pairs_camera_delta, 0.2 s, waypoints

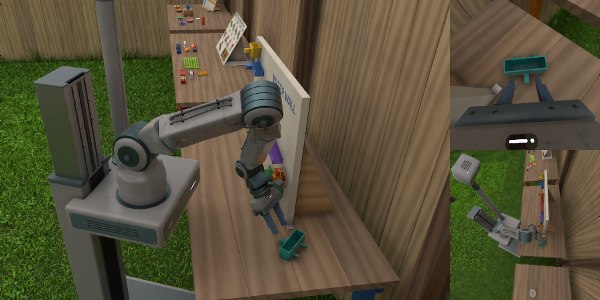R 177 249 1333, 45 88 14, -59 41 -70, 44. Base. Camera 967, 2 -86 -52

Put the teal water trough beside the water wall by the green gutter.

position x=+12 y=+41 z=+9 rotation rx=-0.4 ry=-0.1 rz=+0.4 | base forward=+0 left=+0 turn_left=+0.0
